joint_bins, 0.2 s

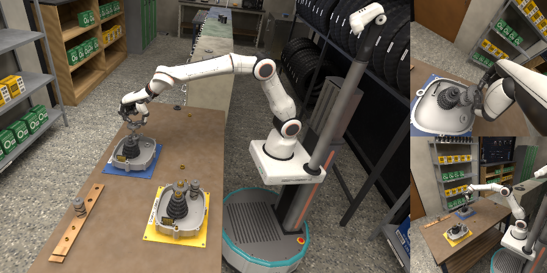R joints -1 29 75 -39 49 28, 817 -28 174, 4 -2 -100, 90 -43 5, 8, tips 24 44 155, 25 83 158, 9 64 89, -14 61 79, -32 60 72. Torso joints 461. Base. Camera 703 1018 839, -18 -80 -57, -98 15 10

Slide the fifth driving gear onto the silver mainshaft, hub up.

127 130 129 127 126 131 0 128 128 128 128 128 128 128 128 128 128 128 128 128 128 128 128 128 128 128
